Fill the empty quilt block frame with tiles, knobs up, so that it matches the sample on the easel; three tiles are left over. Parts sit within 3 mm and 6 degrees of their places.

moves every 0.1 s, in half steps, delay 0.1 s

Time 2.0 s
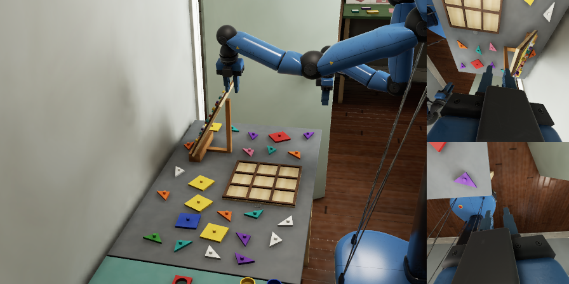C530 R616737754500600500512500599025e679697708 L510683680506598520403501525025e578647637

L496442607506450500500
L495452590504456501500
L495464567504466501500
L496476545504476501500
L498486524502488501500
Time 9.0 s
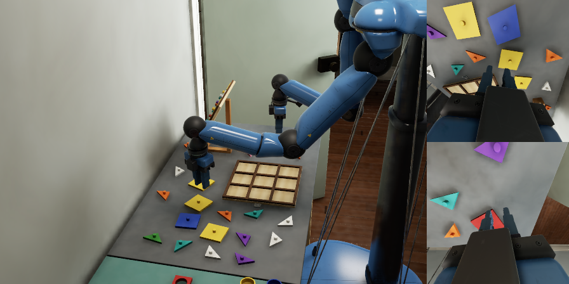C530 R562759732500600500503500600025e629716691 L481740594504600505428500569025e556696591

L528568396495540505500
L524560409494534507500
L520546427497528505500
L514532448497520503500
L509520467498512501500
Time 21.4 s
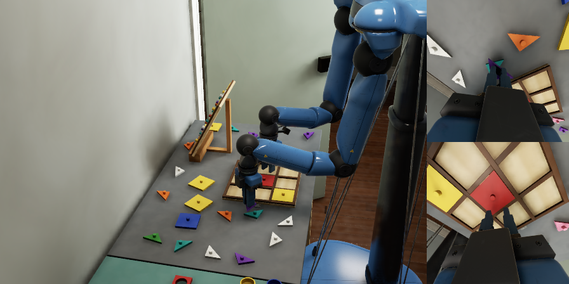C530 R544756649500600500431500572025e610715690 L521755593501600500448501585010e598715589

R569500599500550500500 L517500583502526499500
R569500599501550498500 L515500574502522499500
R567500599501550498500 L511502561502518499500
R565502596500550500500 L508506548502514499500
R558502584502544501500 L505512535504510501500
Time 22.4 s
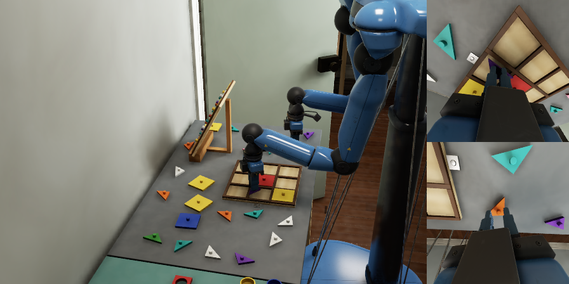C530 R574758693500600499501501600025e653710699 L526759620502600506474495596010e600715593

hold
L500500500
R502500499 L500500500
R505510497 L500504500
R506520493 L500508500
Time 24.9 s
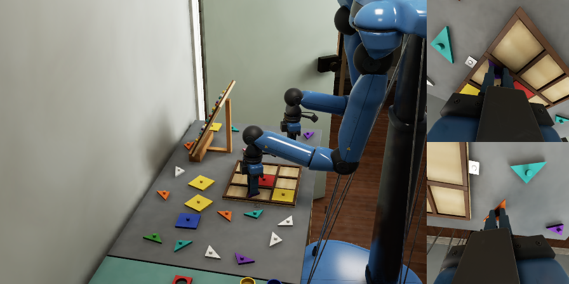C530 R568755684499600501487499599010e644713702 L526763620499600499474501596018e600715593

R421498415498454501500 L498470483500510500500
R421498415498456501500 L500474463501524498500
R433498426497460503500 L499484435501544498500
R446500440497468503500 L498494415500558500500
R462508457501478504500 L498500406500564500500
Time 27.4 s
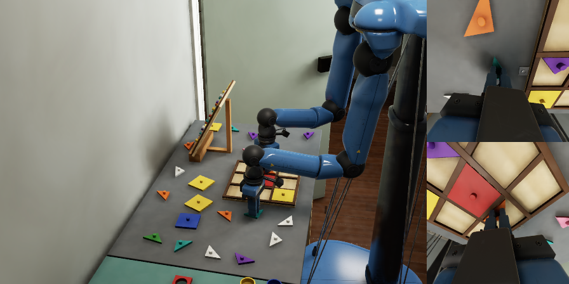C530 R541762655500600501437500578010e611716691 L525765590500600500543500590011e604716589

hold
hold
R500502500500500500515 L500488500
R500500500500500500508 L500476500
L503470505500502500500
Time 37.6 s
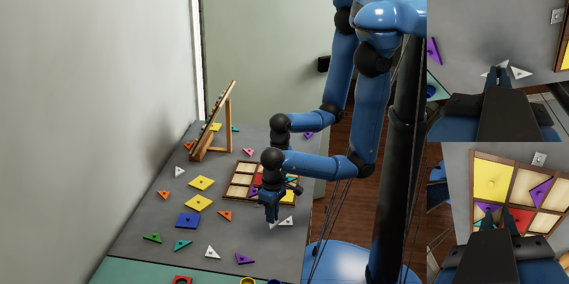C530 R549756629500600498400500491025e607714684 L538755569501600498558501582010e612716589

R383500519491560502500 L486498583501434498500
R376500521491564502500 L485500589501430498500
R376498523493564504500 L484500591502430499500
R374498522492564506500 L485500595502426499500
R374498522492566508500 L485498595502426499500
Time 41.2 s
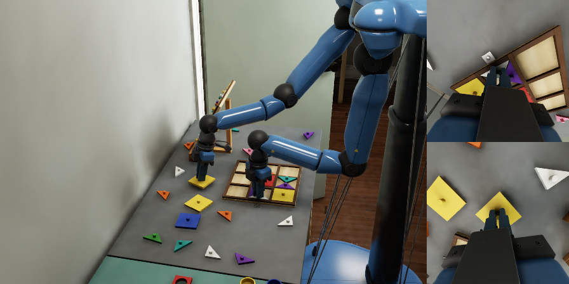C530 R476761642481598493465500594010e561690674 L530763613500600500445500583017e606716591

R542472507500492500500 L502498499
R557478513500486500500 L502494501
R573486520501482498500 L502484501
R586492527502480499500 L498474499500500500507
R593498539502476499500 L489470493500506500500
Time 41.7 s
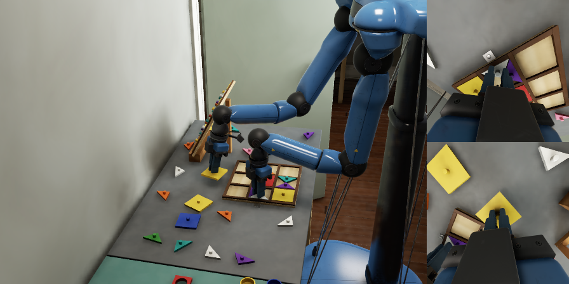C530 R491754646482598491454500589010e574701679 L530761613500600500445500583018e606716591

R593502548501474498500 L477472484500514500500
R587502552501476498500 L458484470500524500500
R577502554501478498500 L441496457498534499500
R564504548501482498500 L424498444498544499500
R549506542502486499500 L414498436500550500500
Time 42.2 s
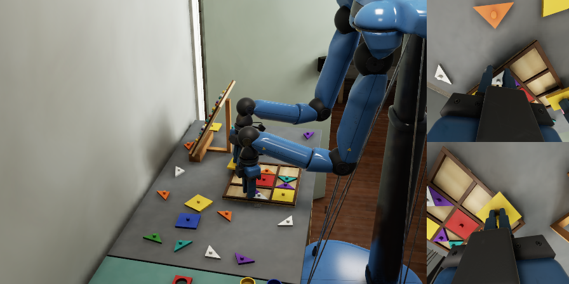C530 R515754659485598487435500576010e597713689 L519756605500600500465500594025e598715592

R532508533504490499500 L420500442500546500500
R519512524505494503500 L434504451500538500500
R509516513507498506500 L453510465499526502500
R503516505507500506500 L471516478499516502500
R499510502 L486510490498508501500
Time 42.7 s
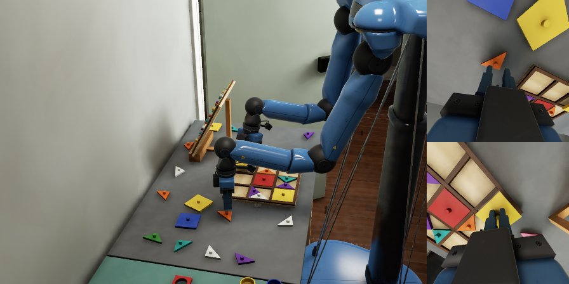C530 R521757666483598491431495572010e606715692 L501758592500600500499500600025e581710590

hold
R500500500
L500500500500500500500
hold
R500500500 L500502500
R500504500 L500512500
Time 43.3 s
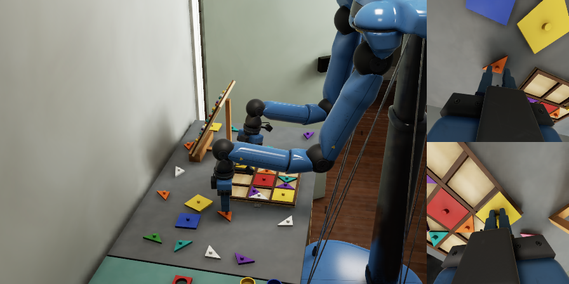C530 R521758666482598492431494572010e607715692 L500759591500600500502500600025e579710590

R498510499 L500522500
R501510498 L500524500
R501506498 L500522500
R503504497 L501516498
R504502493 L501510498502500501475
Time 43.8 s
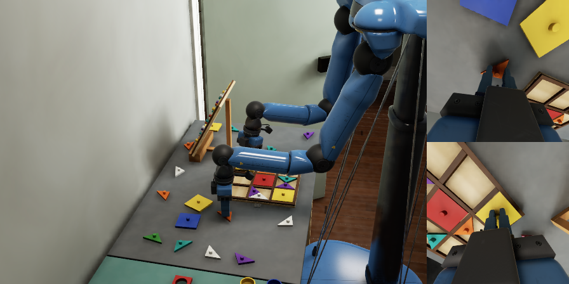C530 R521761665482598492431494572010e607715693 L500765591500600500502500600025e579710590

R503500495497500497500 L502506501
R502500499493500496500
R502502499491500495500
R502504499493500494500 L500502500500500500500
R500508500495500495500 L500502500
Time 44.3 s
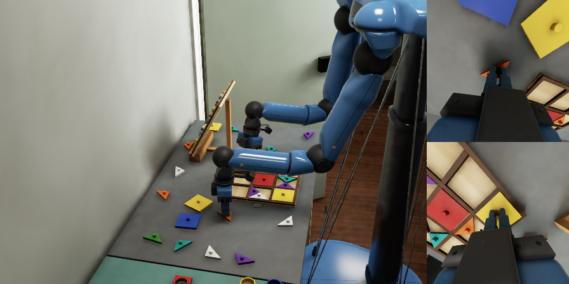C530 R521761665484598487431498572010e607715693 L500765591500600500502500600010e580710589

R499512502
hold
hold
R499502502500500500514 L500492500
R499500502500500500508 L500482500
L501476502500502500500
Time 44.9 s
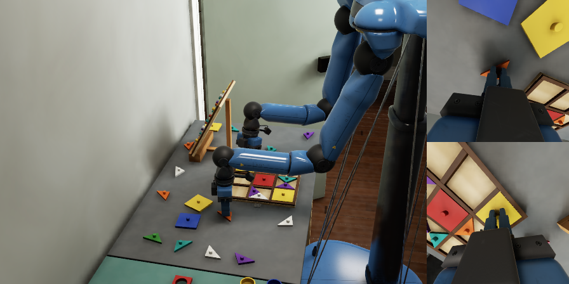C530 R521762665486598486431501572010e606715693 L500765591500600500502500600010e580710589

L505476505
R502498501 L510478509500504500500
R502494501 L515478512500508500500
R500484500 L524480519500512500500
R499474502501500502507 L531484525500514500500
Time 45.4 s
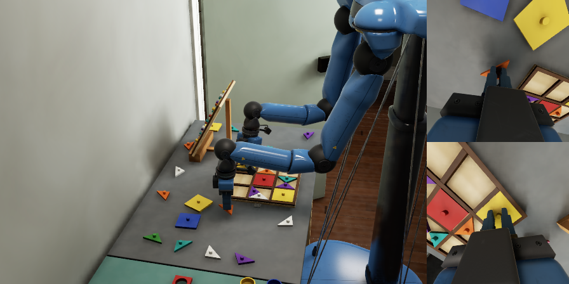C530 R521762665486598486431501572018e606715693 L502758593500600500505500600010e581711590

R505472514502498501500 L533486530500516500500
R509476529501496498500 L539486533499520502500
R515486554501494498500 L547490541499524502500
R519496575503492497500 L554496547502528501500
R523498599505490497500 L557498550502530501500
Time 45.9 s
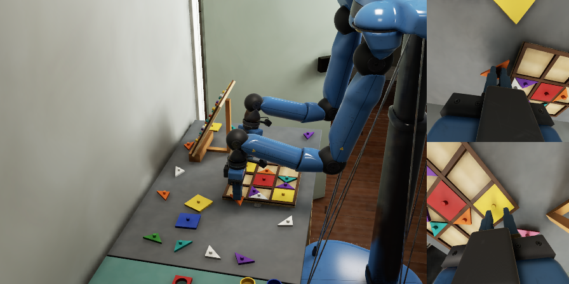C530 R523756672487598486429500570025e608715694 L512755602498600500523501597010e591713592

R527500617505488497500 L559500551502528501500
R525500623505490495500 L559500551500528500500
R521500624505492495500 L559500551500530500500
R516498624505492497500 L557500550502530501500
R512496625505492497500 L557500550502528501500
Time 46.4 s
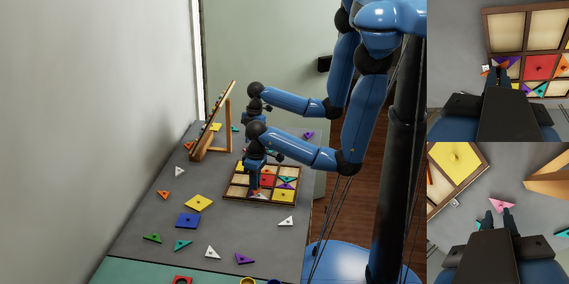C530 R530756704491599489422500563025e611716698 L529754616498600501550501587010e604716592

R503498627507492498500 L557500550502528501500
R493500627507490496500 L557500550502528501500
R472502621507486496500 L550502544502526501500
R446502610507482496500 L540502536502522501500
R419500594507478496500 L533504530502518499500
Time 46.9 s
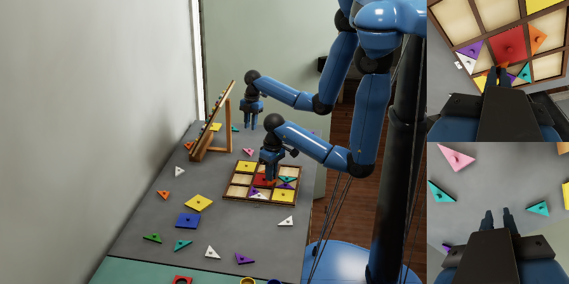C530 R529756738495600492416500555025e601713707 L544755630496600502571501570010e613716589

R401498577509478496500 L528504526502514499500
R390498564509480498500 L523508521502512501500
R385496552506480500500 L519512515500510500500
R396496541506484500500 L512512509499506502500
R415500531506488500500 L505512503499502504500
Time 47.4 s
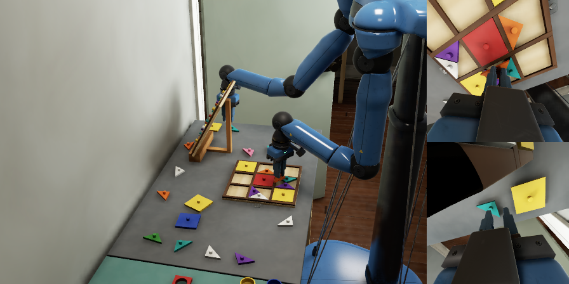C530 R502756759500600497407501537025e573698722 L552757636497600504580500560010e615716587

R439508521504490501500 L502512501497500505500
R458514511504494501500 L500512500
R478510505 L500506500499500502500
hold
hold
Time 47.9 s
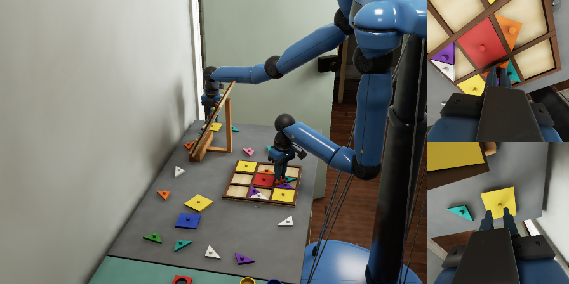C530 R488759764501600500405501530025e557681729 L552760637494600502581504559010e616716586

hold
hold
R496498499498508501500 L500506500
R497496497493518504500 L500510500
R495496495488530507500 L500508500
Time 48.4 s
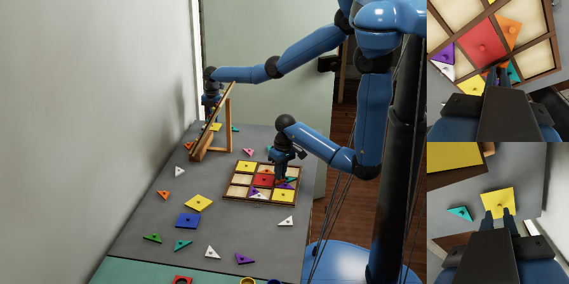C530 R487759764500600500405500533025e557681729 L552760637494600502581504559010e616716586

R496498493483540508500 L500506500
R491498494483544510500 L504504499
R491498494485544510500 L509502498
R493498496489534510500 L506502500499500496500
R497500497492522506500 L500500500498500493500
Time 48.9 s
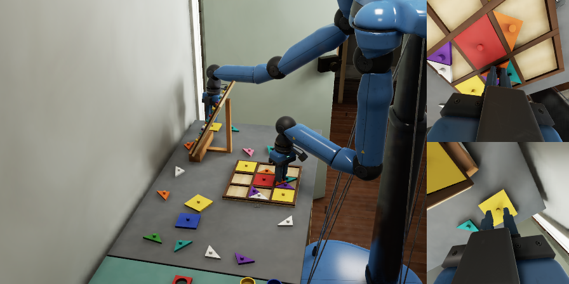C530 R485758763489599488424500564025e560683731 L553762637494600502581504559010e617716585

R499510498497512503500 L498500501498500491500
R501522498 L498502501498500491500
R500524500 L496506501
R500520500 L496510501
R500516500
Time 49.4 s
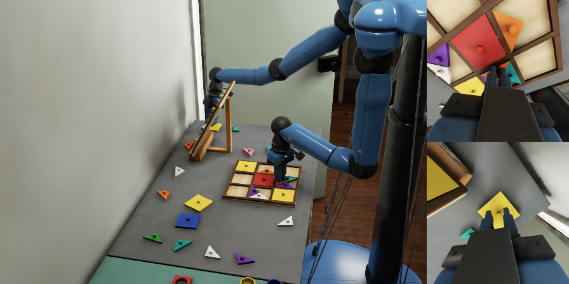C530 R485762762485598486431500572025e561684731 L552763637500600500581500559010e614716587

R500512500500500500475
hold
hold
hold
hold
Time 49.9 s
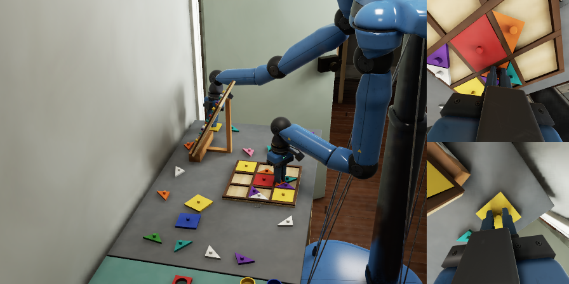C530 R485764762485598486431500572014e560682732 L552763637500600500581500559010e614716588

hold
hold
hold
R500484500 L500502500500500500514
R501468498 L500500500500500500508
R512462493
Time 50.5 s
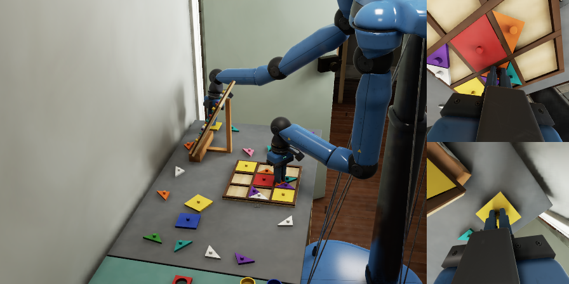C530 R485762762485598486431500572010e560683732 L552763637500600500581500559010e614716588

R526464486500498500500
R550472476 L501498498
R569480465498498499500 L501494498
R588490449 L500484500
R601498438498498499500 L501474498500498500507
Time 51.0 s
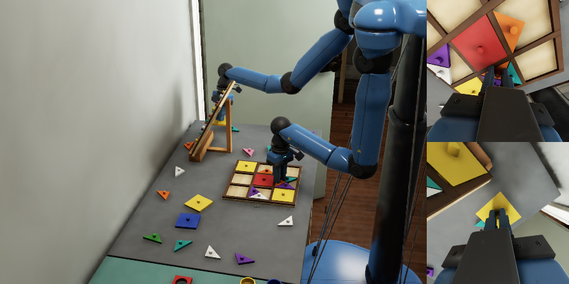C530 R497754755484598486430499572010e573698724 L552762637500600500581500559018e614716588

R602502428 L500470484500494500500
R598502421498500499500 L501472465500488500500
R588502410498502499500 L499484440500480500500
R576500400498504499500 L500496415498472499500
R566500393 L499500388498464499500
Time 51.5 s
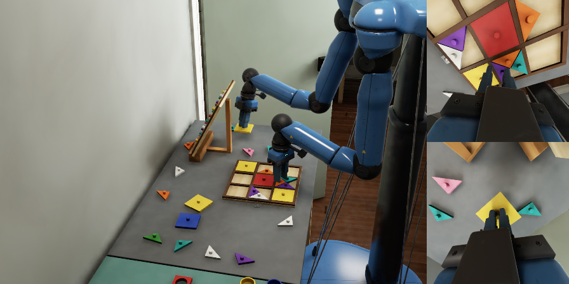C530 R524754734484598486431499572010e600713708 L552756627500600500573499568025e617716586

R557502389498502499500 L498500369499456502500
R551502385 L499500363499454502500
R549502385 L501500366498454499500
R551502385498498499500 L498500382498460499500
R553502386498496499500 L499504404496468501500
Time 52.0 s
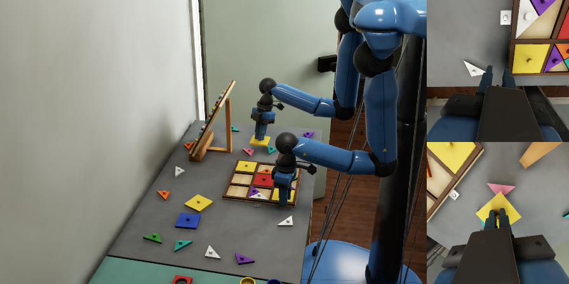C530 R539754703484598486432499573010e623716696 L552756591500600501539499592025e630715587

R555502386498494499500 L498512431496476501500
R557502387 L500516454498486499500
R557500389 L500512477498494499500
R554500390
R547502403
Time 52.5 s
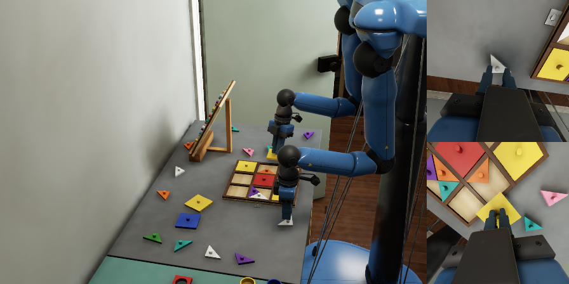C530 R555754672484598486430499571010e638714700 L552759577500600500524500597025e629715592

R538504419
R528506441494498498500
R519512460493498496500
R510518478491498494500
R504518493493498494500
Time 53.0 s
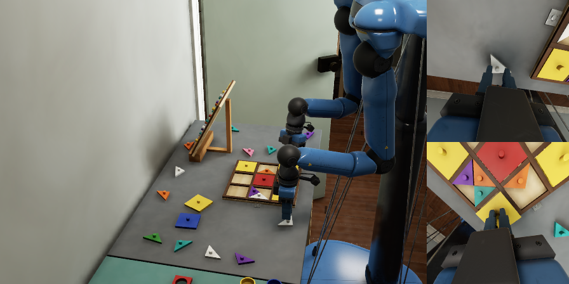C530 R563756655486597482429503571010e638714707 L552759577500600500525500597025e629715592

R502512499
R500504500498500499500
hold
hold
R501504498 L500510500
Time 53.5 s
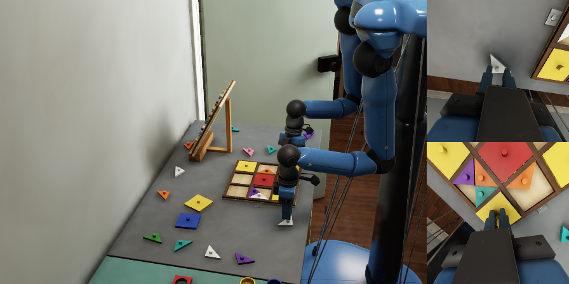C530 R563758654488597479429506570010e638714707 L552759578500600500525500597025e629715592

R501510498 L502520501
R500510500 L502524501
R501506502 L500522500
R498504506 L501518498
R495502509 L501512498500498500475
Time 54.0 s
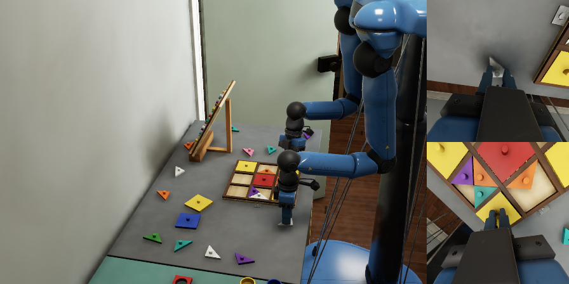C530 R563760655488597479429506570010e638714707 L552764578500600500525500597025e630714592

R494500507504500501500
R499502504507500504500
R499504502509500505500 L499500502
R499506502509500505500
R500508500
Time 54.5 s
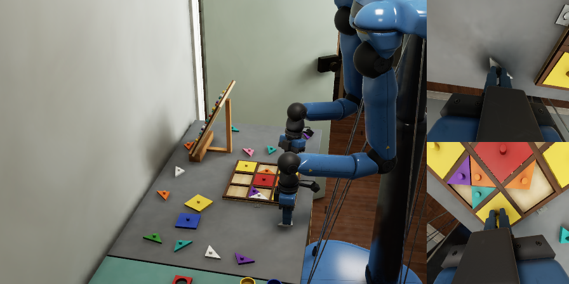C530 R563761655486598484429502570010e638714707 L552765577500600500524500597010e630714592

R502510499
hold
R502504501
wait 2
R500504500500500500514 L500488500
R500502500500500500508 L499476502
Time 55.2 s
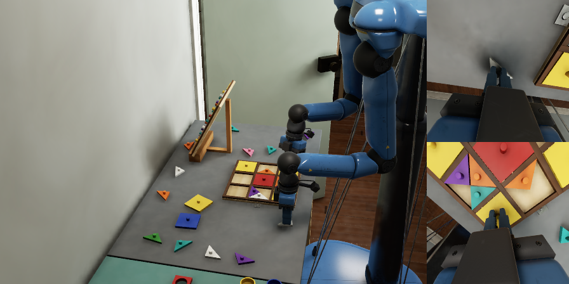C530 R563762655485598485429500570010e638714708 L552765577500600500524500597010e630714592

L498472506500502500500
L498474514500506500500
R500498500 L498476524500508500500
R502494501 L496476532500510500500
R502484501 L496480547501514498500
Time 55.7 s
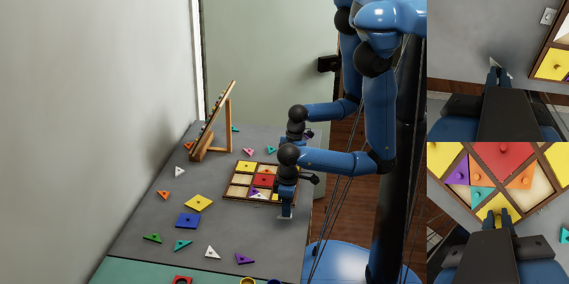C530 R563762655485598485429500570018e638714708 L552758581500600499527501596010e630715591

R499474502500500500507 L494484561501520498500
R494472515 L494490575501524498500
R489478532502500499500 L494494585501526498500
R481488555503498497500 L492496593501528498500
R469496577503498497500 L491498597502530499500
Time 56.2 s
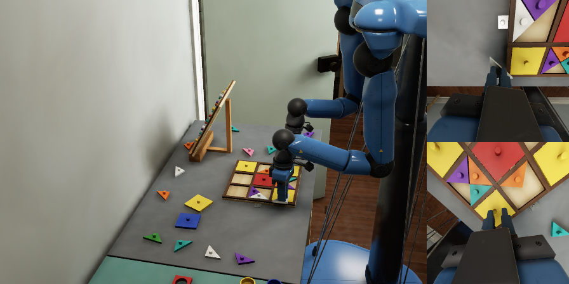C530 R562756659486598486429500570020e638714707 L550755599501600498546501589010e626715587

R457498598505498495500 L490500599502532499500
R447500614507498496500 L491502597501530498500
R441500621507496496500 L491502597501530498500
R442500623508496494500 L491500597501530498500
R446500626507496496500 L490500599500530500500
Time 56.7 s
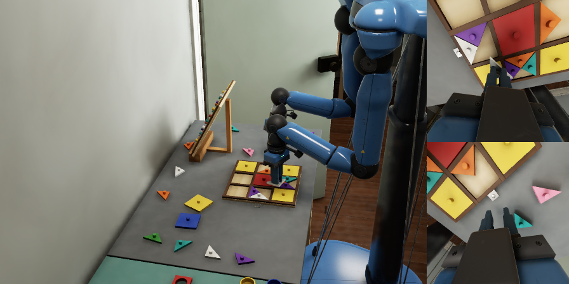C530 R549756686490599489427500568025e633715697 L548754626502600497569501572010e613716588

R451500630507496498500 L490500599500532500500
R459500630505496497500 L491500595501530498500
R461500630505496495500 L492500591501528498500
R459500630507496496500 L491500578502526501500
R453498628507496498500 L493500566502522501500
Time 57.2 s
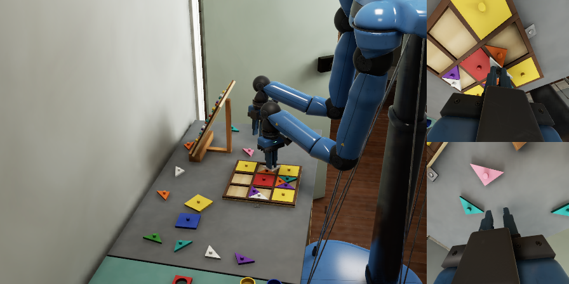C530 R537756721495600492424501565025e613716699 L545755652502600496587500549010e600715601

R441498619507496498500 L495504550501516498500
R427498605507496496500 L497510536501510498500
R417500577507498496500 L499512527501508498500
R421502547507498496500 L500514516503506495500
R438510525507498498500 L500514508504502493500
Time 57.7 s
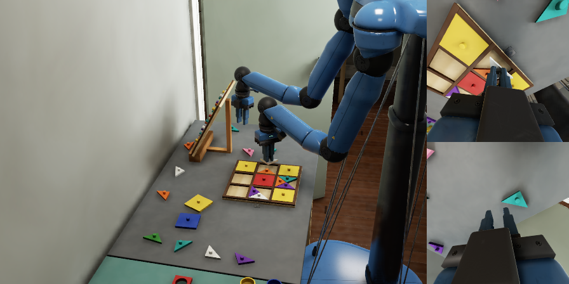C530 R519756751498600497422501563025e589709714 L544756666502600496593499536010e595712609

R458514511 L501512502503500495500
R479510503 L502508499
R494502498502500501500 L502502499501500498500
hold
hold
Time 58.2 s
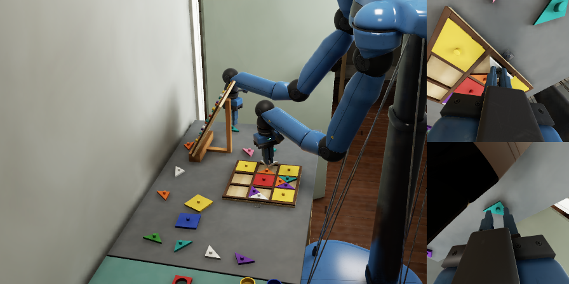C530 R509758755500600500421500562025e580704718 L544759667507600498594494535010e594712609

R496512499 L498506499
R497524497 L498512499
R499526498 L500510500500498500500
R501522498 L500506500
R500516500 L498504499
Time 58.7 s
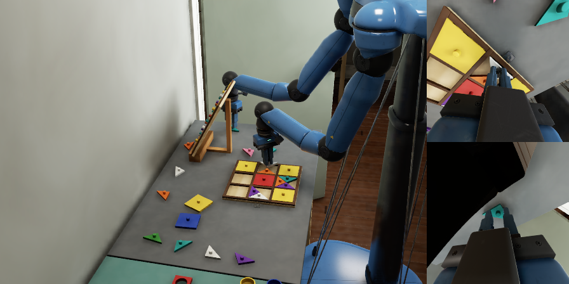C530 R509763755500600500421500562025e580704718 L544761667507600498593494536010e594712609

R500512500500500500475 L496502501
L498500501501500504500
L500500500502500509500
R500500500 L500500500503500511500
L500502500502500509500
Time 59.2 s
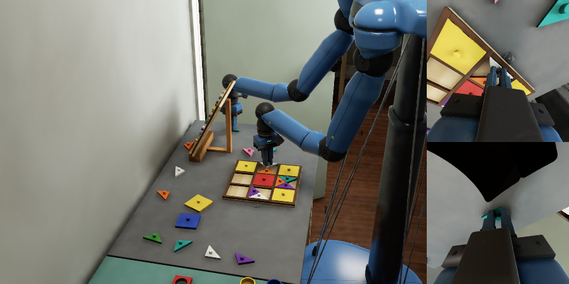C530 R509765755500600500421500562011e580704718 L543762667504600499593497536010e594712609

L502506501
L503510503
hold
hold
hold
